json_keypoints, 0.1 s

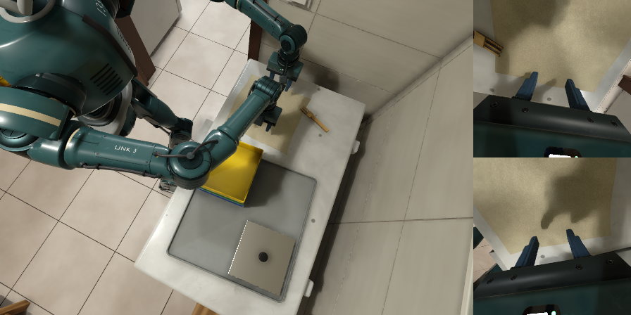R 515 5 46, 1 0 -100, 94 -33 1, 55. L 574 176 54, 0 -2 -100, -94 34 -1, 55. Base. Camera 461 -358 779, -2 30 -95, 99 11 2
{"right": {"points": [513.7, 5.6, 165.7, 479.5, 17.9, 45.3, 550.7, -7.1, 46.1]}, "left": {"points": [573.9, 177.9, 174.4, 538.9, 188.2, 54.1, 609.4, 163.1, 54.7]}, "base": [0.0, 0.0, 0.000]}

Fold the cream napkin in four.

{"right": {"points": [514.0, 5.3, 144.5, 480.1, 17.9, 24.0, 551.3, -7.1, 25.0]}, "left": {"points": [573.9, 177.9, 153.0, 539.2, 188.2, 32.6, 609.7, 163.0, 33.4]}}
